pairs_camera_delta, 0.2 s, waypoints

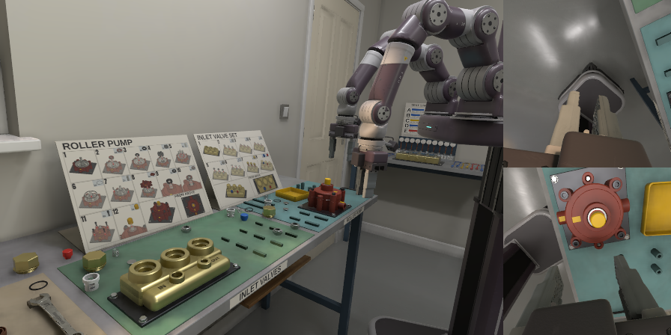R 339 -43 1158, -7 98 20, -79 -17 59, 60. L 322 70 864, -5 98 21, -26 -22 94, 19. Base. Camera 378, 5 -98 -20

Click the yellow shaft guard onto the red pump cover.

done
